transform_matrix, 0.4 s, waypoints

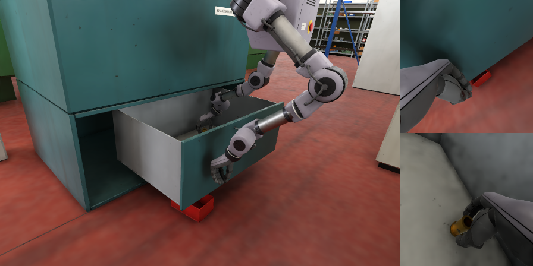R 472 -231 206, -3 3 -100, 87 50 -1, 50, tips 15 15 124, 23 80 126, 5 80 125, -14 81 122, -35 81 109. L 45 256 278, -17 2 -99, -98 14 17, 0, tips 15 -43 124, 21 -53 125, 5 -50 125, -11 -51 122, -29 -52 109. Base. Camera -327 1006 858, 51 -75 -41, -81 -58 5
right matrix: -0.499 0.866 -0.025 0.472 0.866 0.499 0.029 -0.231 0.038 -0.007 -0.999 0.206; gripper: 0.050; thumb: 0.015 0.015 0.124; index: 0.023 0.080 0.126; middle: 0.005 0.080 0.125; ring: -0.014 0.081 0.122; little: -0.035 0.081 0.109
left matrix: -0.138 -0.976 -0.170 0.045 -0.990 0.136 0.023 0.256 0.001 0.172 -0.985 0.278; gripper: 0.000; thumb: 0.015 -0.043 0.124; index: 0.021 -0.053 0.125; middle: 0.005 -0.050 0.125; ring: -0.011 -0.051 0.122; little: -0.029 -0.052 0.109
base: 0.000 0.000 0.000

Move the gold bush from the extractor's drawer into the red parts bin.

right matrix: -0.499 0.866 -0.025 0.472 0.866 0.499 0.029 -0.230 0.037 -0.008 -0.999 0.206; gripper: 0.027; thumb: 0.015 0.028 0.124; index: 0.022 0.066 0.126; middle: 0.005 0.069 0.125; ring: -0.013 0.068 0.122; little: -0.033 0.068 0.109
left matrix: -0.138 -0.976 -0.171 0.044 -0.990 0.136 0.023 0.256 0.001 0.172 -0.985 0.278; thumb: 0.015 -0.045 0.123; index: 0.021 -0.051 0.124; middle: 0.005 -0.049 0.125
